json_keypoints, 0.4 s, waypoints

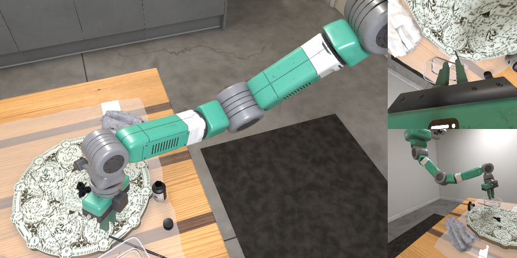R 256 -593 105, 21 -13 -97, -86 46 -24, 16. Base. Camera 607 -411 884, -63 3 -78, 4 100 1
{"arm": {"points": [231.0, -578.0, 221.2, 271.4, -601.7, 109.3, 240.6, -585.3, 100.4]}, "base": [0.0, 0.0, 0.000]}

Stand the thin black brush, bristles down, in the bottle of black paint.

{"arm": {"points": [262.8, -595.4, 174.7, 281.2, -602.6, 54.8, 244.7, -588.8, 54.7]}}
